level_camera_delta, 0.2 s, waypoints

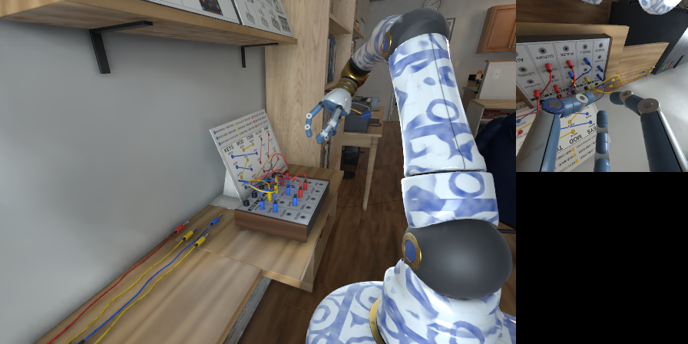R 167 194 717, -55 78 -31, -62 -63 -47, 27, tips 0 -22 147, 19 11 147, -18 11 147. Base. Camera 459, -2 39 92, 100 4 0

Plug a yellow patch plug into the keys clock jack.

R465489466500487499499t500499500i500500500m500500500 B500500500
